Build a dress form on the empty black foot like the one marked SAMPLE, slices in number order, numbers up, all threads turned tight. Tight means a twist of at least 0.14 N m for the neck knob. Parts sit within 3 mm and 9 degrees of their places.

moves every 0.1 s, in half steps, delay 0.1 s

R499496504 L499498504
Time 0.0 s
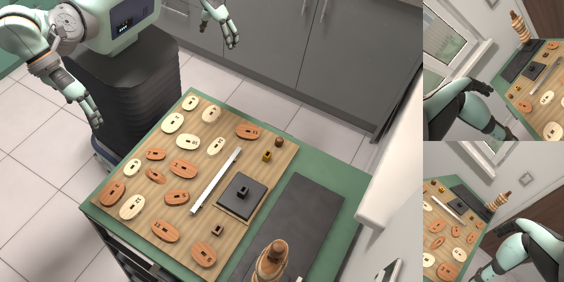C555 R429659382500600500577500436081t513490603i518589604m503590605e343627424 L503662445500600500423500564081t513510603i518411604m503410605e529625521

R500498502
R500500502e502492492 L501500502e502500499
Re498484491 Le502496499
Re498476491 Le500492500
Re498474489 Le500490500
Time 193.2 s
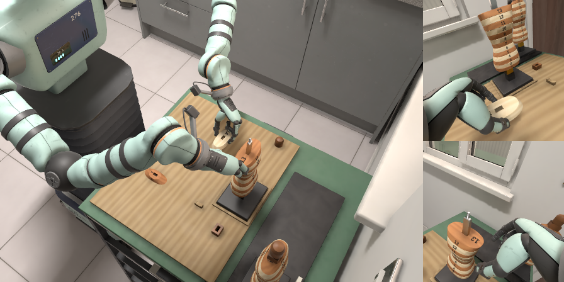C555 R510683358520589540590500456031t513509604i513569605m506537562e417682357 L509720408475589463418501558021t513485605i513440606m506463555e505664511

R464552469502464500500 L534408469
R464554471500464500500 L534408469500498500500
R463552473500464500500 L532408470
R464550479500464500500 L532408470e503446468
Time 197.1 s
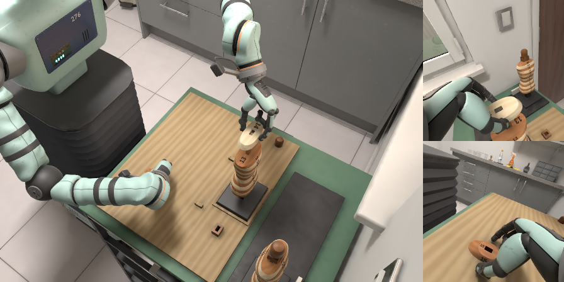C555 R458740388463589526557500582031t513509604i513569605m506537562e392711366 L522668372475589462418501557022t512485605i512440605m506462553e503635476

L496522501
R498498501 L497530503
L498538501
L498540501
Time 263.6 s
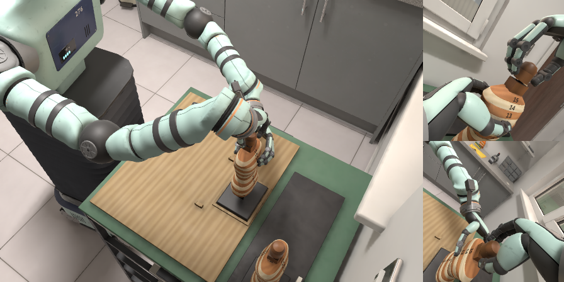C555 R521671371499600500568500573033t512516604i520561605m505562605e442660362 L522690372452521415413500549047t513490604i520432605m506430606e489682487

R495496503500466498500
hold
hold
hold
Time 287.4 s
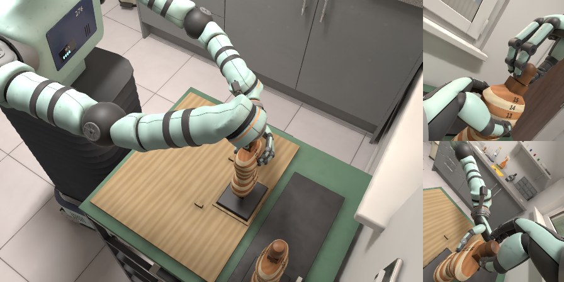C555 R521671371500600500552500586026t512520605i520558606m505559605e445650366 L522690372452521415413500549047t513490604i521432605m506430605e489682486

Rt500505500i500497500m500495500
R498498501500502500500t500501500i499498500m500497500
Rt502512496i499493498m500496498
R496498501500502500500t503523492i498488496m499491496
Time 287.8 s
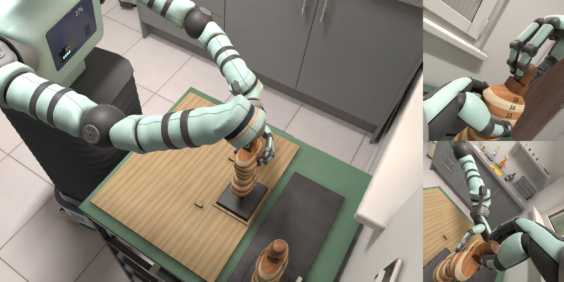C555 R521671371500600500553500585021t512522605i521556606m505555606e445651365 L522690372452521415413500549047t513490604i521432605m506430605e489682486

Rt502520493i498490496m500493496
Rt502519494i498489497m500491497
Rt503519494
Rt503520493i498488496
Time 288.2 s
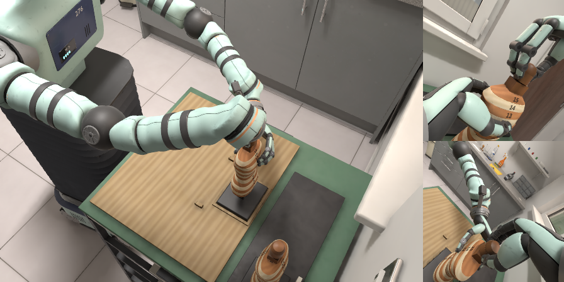C555 R521671371500600500553500585018t512524604i520555606m506555605e445652365 L522690372452521415413500549047t513491604i521432605m506430605e489682486

R497496503500504500500i498488496
R497498503500524500500t503519494
R496498501500550500500t503518494i499490497m499492497
R496498499500574500500t504519494
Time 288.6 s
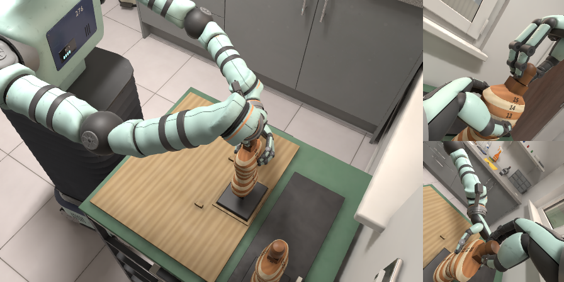C555 R521671371500600500564500576018t511524604i520554605m506554605e443654363 L522690372452521415413500549047t513491604i521432605m506430605e489682486

R496498501500590500500t504520493i498489496m499491496e475550476
R496498501500596500500t504522492i498488496
R498498501500598500500
R499498504500600500500
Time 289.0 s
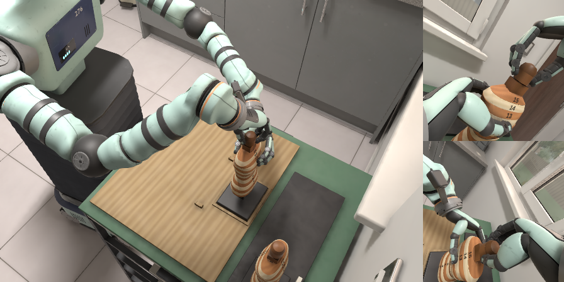C555 R521671371500600499598500518018t512524604i521554605m505554605e437665357 L522690372452521415413500549047t513491604i521432605m506430605e489682486

R499498504502600500500e516498520
R500498502502600500500i497488496
R500498502500600500500
R500498502500598500500
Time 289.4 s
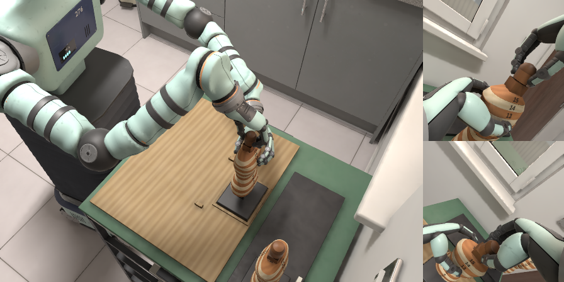C555 R521671371500600501583500444018t512524604i521554605m505554605e440665360 L522690372452521415413500549047t513491604i521432605m506430605e489682486

R498498501500600502500
R498498501498600501500
R497496503498596501500
R495498503500580502500
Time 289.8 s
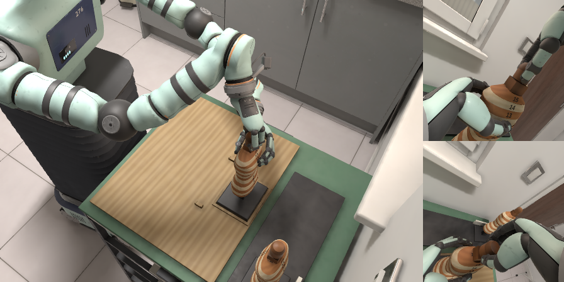C555 R522671371501600501522500402018t511523604i520554605m505553605e448660376 L522690372452521415413500549047t513490604i521431605m506430605e489682486

R493498504498560501500
R491498502498534501500
R491498502500512500500
hold
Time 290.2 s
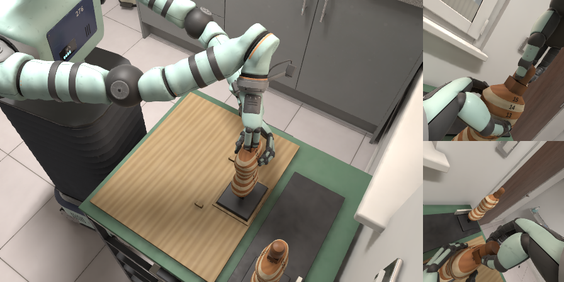C555 R522671371500600499484499401018t511523604i520554605m505554605e453648390 L522690372452521415413500549047t513490604i521431605m506430605e489682486

hold
Rt504517495i499492498m500494498
R493498503502494500500t501506499i500497499m500498499
R493498503501474502500t500499500i500501500m500501500
R492498500501454502500t500499500i500501500m500501500e489560467
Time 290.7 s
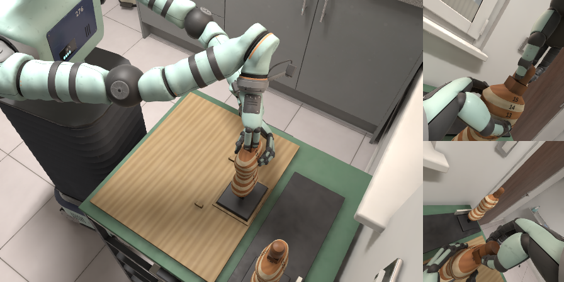C555 R522671371501600499485500401019t511523604i520554606m505554605e453648390 L522690372452521415413500549047t513490604i521431605m506430605e489682486

R492498498502434500500t500499500i500502500m500502500
R492498500500416500500t500498500i500502500m500502500
R493500503500410502500t500495500i500506500m500506500
R494500501501408502500t501495499
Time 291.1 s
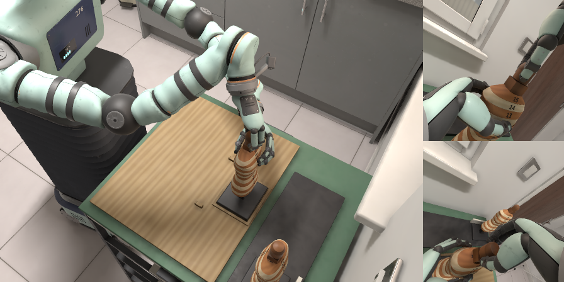C555 R522671371501600499532499405023t511520605i520556605m505556605e449661378 L522690372452521415413500549047t513490604i521431605m506430605e489682486

R496498501501408502500t502497500
R498498501502408500500
R498498500504408501500t501501500i500501500
R498496500502408500500
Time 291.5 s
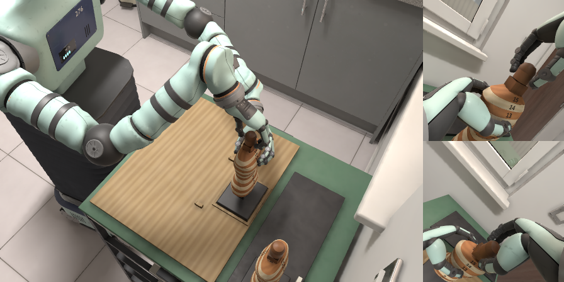C555 R521671371500600499585499448033t512516604i520561606m505561605e441665362 L522690372452521415413500549047t513490604i521432605m506430605e489682487

R498496500502408500500
R498496500502412500500
R498496501502426499500
R498496501502444499500
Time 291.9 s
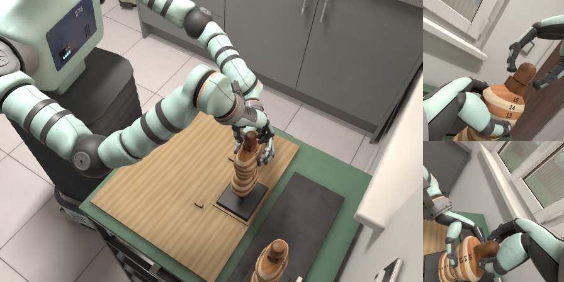C555 R521671371500600499599500514032t513517604i520562606m505561605e437666357 L522690372452521415413500549047t513490604i521432605m506430605e489682487

R498496501502468500500
R500496502
Lt498483498i498510499
hold
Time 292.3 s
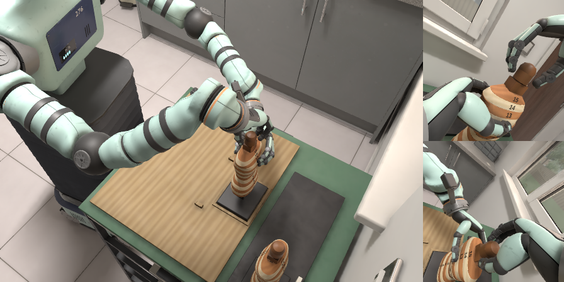C555 R521671371500600500591500540032t513517604i520562606m505561605e438664358 L522690372452521415413500549047t513490604i521432605m506430605e489682487

hold
hold
Lt498481497
R500498500 Lt498480497
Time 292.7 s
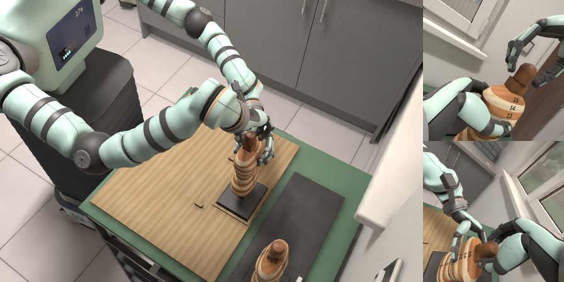C555 R521671371500600500592500540032t513517604i520562606m505561605e438664358 L522690372452521415413500549047t513491604i520432605m506431605e489682487

hold
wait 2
Rt500505500i500494500m501495500
R496498501500502500500t500511500m501490500
Rt500510500i500494500
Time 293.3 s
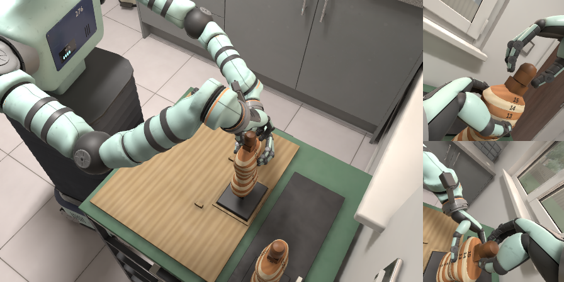C555 R521671371500600500592500540031t513518604i520561606m505561605e438664358 L522690372452521415413500549047t513491604i520432605m506431605e489682487

R498496501500502500500t500504500i500494500m500495500
Rt501505499i499496499m499498499
R498498501500502500500t502518494i498490497m499492496
Rt503529488i498486495m499487494
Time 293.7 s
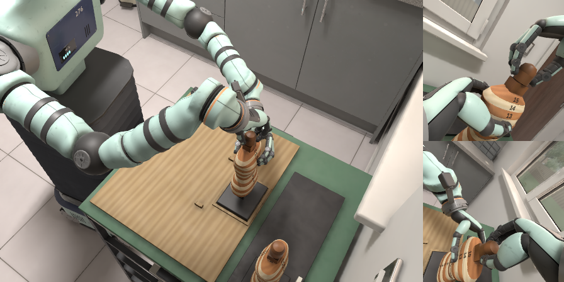C555 R521671371500600500592500539020t512522605i520556606m506555606e438664358 L522690372452521415413500549047t513491604i520432605m506431605e489682487

Rt503522491i499489496m500491495
Rt503520492m500491496
Rt503519493
Rt503520492
hold
Rt503521492
Ri497489496
R498494501
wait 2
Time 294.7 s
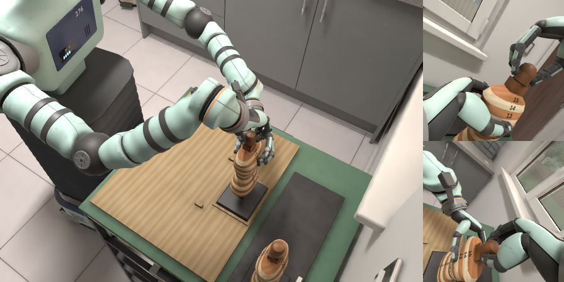C555 R521671371500600500593500538018t513524604i520555605m506554605e438664357 L522690372452521415413500549047t513491604i520432605m506431605e489682487

R500494502500542500500
R498496501500580500500
R497494503500566500500t503524491i498487496m499489495
R497494503500538500500t504527489i498485495m499488494
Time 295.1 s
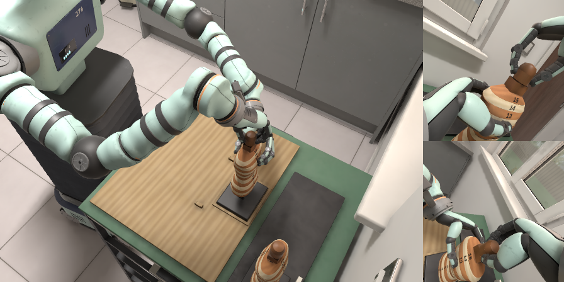C555 R521671371500600500600500503018t512524604i520555605m506554605e437665356 L522690372452521415413500549047t513491604i520432605m506431605e489682487

R500494502500526500500t504528488m499487494
R500494500498522500500t505530487i498483495m499485494
R498494501498522500500t505531486i498483494
R498494501500522500500e507502512
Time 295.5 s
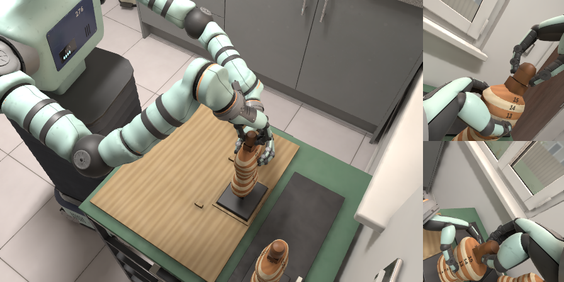C555 R521671371500600500598500482017t512524604i520555605m505553605e437665357 L522690372452521415413500549047t513491604i520432605m506430605e489682487

R498496501500522500500t505530487i498484494m500487494
R498496501500524500500t505528488i498485495m500488494
R498496501500524500500t504526489i497486495
R498496501500524500500t505525490i497487495m499489495
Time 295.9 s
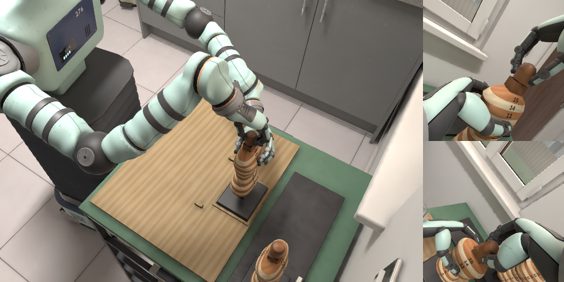C555 R521671371500600500593500464017t511524604i521554605m506553605e438665359 L522690372452521415413500549047t513491604i520432605m506430605e489682487

R498496501500524500500t505524491i497488496m499490495
R498496501500522500500t506523492m499490496
R498494501500522500500i498489497
R498494501500524500500
